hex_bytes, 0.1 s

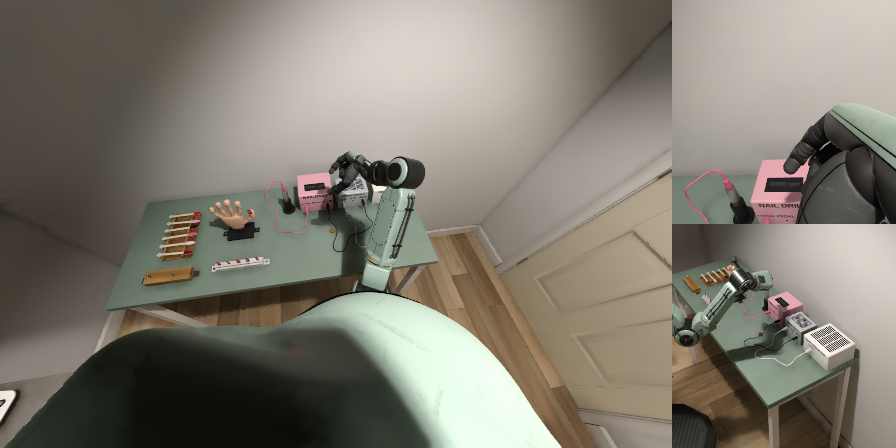R -12 517 519, -71 71 2, 2 0 100, 46, tips 20 11 147, 20 101 149, 8 52 90, -13 49 80. Base. Head 25 56. Camera 834, 0 83 56, 100 0 0

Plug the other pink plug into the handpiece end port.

done
